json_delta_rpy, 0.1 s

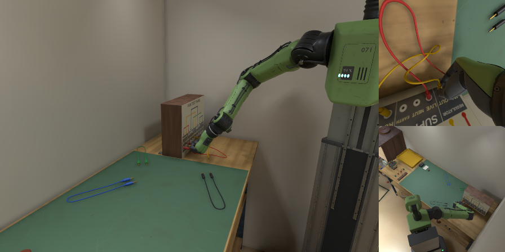R 268 -592 54, 8 -94 -32, 53 31 -79, 0, tips 13 36 125, 16 58 126, 6 44 65, -10 42 58. Base. Camera 918 271 478, -57 -77 -28, -81 59 1

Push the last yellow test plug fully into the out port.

{"arm": {"rotation": {"roll": 0.1, "pitch": -0.2, "yaw": 0.0}, "thumb": {"thumb_x": 0.5, "thumb_y": 1.1, "thumb_z": -1.0}, "index": {"index_x": 0.5, "index_y": -1.3, "index_z": -0.9}, "middle": {"middle_x": 0.0, "middle_y": 0.5, "middle_z": -0.9}}}
